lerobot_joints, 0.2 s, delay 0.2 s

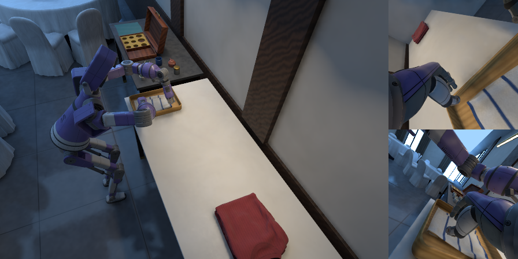R joints 143 35 -133 125 73 6 15, 385 56 111, 4 42 -91, 7 90 42, 25, tips 15 27 124, 21 67 125, 4 67 125, -12 67 122. L joints 113 26 -77 75 92 -72 -50, 603 48 113, 22 19 -96, 4 98 21, 19, tips 15 -30 125, 21 -64 126, 4 -64 126, -13 -64 122. Torso joints 380. Base. Camera 197 -1350 1416, 27 61 -75, 93 -37 4
{"right_j1.pos": 142.8, "right_j2.pos": 35.1, "right_j3.pos": -132.9, "right_j4.pos": 125.3, "right_j5.pos": 72.6, "right_j6.pos": 6.4, "right_j7.pos": 15.2, "right_grip.pos": 26, "right_thumb_x.pos": 15.4, "right_thumb_y.pos": 26.6, "right_thumb_z.pos": 124.3, "right_index_x.pos": 20.8, "right_index_y.pos": 66.9, "right_index_z.pos": 125.3, "right_middle_x.pos": 4.1, "right_middle_y.pos": 67.1, "right_middle_z.pos": 125.2, "right_ring_x.pos": -12.3, "right_ring_y.pos": 67.3, "right_ring_z.pos": 121.9, "left_j1.pos": 113.0, "left_j2.pos": 26.1, "left_j3.pos": -77.5, "left_j4.pos": 75.3, "left_j5.pos": 92.2, "left_j6.pos": -72.2, "left_j7.pos": -50.3, "left_grip.pos": 20, "left_thumb_x.pos": 15.2, "left_thumb_y.pos": -29.6, "left_thumb_z.pos": 124.7, "left_index_x.pos": 20.7, "left_index_y.pos": -64.2, "left_index_z.pos": 125.6, "left_middle_x.pos": 3.7, "left_middle_y.pos": -64.0, "left_middle_z.pos": 125.6, "left_ring_x.pos": -13.0, "left_ring_y.pos": -63.8, "left_ring_z.pos": 121.5, "t1.pos": 379.6, "forward.pos": 0.0, "left.pos": 0.0, "turn_left.pos": 0.0}

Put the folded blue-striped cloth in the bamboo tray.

{"right_j1.pos": 147.2, "right_j2.pos": 33.5, "right_j3.pos": -135.8, "right_j4.pos": 125.7, "right_j5.pos": 72.0, "right_j6.pos": 8.4, "right_j7.pos": 18.9, "right_grip.pos": 27, "right_thumb_x.pos": 15.4, "right_thumb_y.pos": 26.3, "right_thumb_z.pos": 124.3, "right_index_x.pos": 20.7, "right_index_y.pos": 66.8, "right_index_z.pos": 125.3, "right_middle_x.pos": 4.1, "right_middle_y.pos": 67.0, "right_middle_z.pos": 125.2, "right_ring_x.pos": -12.6, "right_ring_y.pos": 67.1, "right_ring_z.pos": 122.0, "left_j1.pos": 113.7, "left_j2.pos": 25.8, "left_j3.pos": -77.1, "left_j4.pos": 75.0, "left_j5.pos": 92.5, "left_j6.pos": -72.9, "left_j7.pos": -50.1, "left_grip.pos": 20, "left_thumb_x.pos": 15.0, "left_thumb_y.pos": -29.1, "left_thumb_z.pos": 124.8, "left_index_x.pos": 20.8, "left_index_y.pos": -64.1, "left_index_z.pos": 125.8, "left_middle_x.pos": 3.8, "left_middle_y.pos": -64.0, "left_middle_z.pos": 125.6, "left_ring_x.pos": -13.0, "left_ring_y.pos": -63.2, "left_ring_z.pos": 121.8, "t1.pos": 379.6, "forward.pos": 0.0, "left.pos": -0.2, "turn_left.pos": 0.0}
